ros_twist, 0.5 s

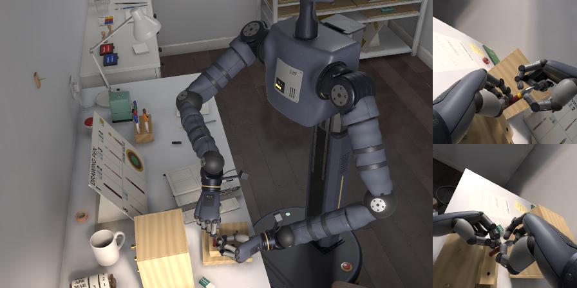R 523 141 118, 2 6 -100, 71 70 6, 4, tips 20 33 105, 20 59 107, 7 45 63, -10 43 56, -22 41 51. L 519 149 88, 53 -85 0, -85 -53 0, 0, tips 15 -49 119, 25 -50 123, 4 -46 120, -10 -42 56, -21 -38 54. Base. Camera 1016 1018 1268, -40 -67 -62, -83 55 -6

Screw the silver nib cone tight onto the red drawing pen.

right_twist: {linear: {x: 0.000, y: 0.000, z: 0.000}, angular: {x: 0.00, y: 0.00, z: 0.00}}
right_gripper: {position: 0.002}
right_thumb: {thumb_x: -0.003, thumb_y: -0.002, thumb_z: 0.003}
right_index: {index_x: -0.002, index_y: -0.005, index_z: -0.001}
right_middle: {middle_x: 0.000, middle_y: -0.004, middle_z: 0.024}
right_ring: {ring_x: 0.001, ring_y: -0.005, ring_z: 0.021}
right_little: {little_x: -0.001, little_y: -0.004, little_z: 0.018}
left_twist: {linear: {x: 0.000, y: 0.000, z: 0.000}, angular: {x: 0.00, y: 0.00, z: 0.00}}
left_gripper: {position: 0.000}
left_thumb: {thumb_x: 0.000, thumb_y: 0.000, thumb_z: 0.000}
left_index: {index_x: 0.000, index_y: 0.000, index_z: 0.000}
left_middle: {middle_x: 0.000, middle_y: 0.000, middle_z: 0.000}
left_ring: {ring_x: 0.000, ring_y: 0.000, ring_z: 0.000}
left_little: {little_x: 0.000, little_y: 0.000, little_z: 0.000}
cmd_vel: {linear: {x: 0.000, y: 0.000}, angular: {z: 0.000}}
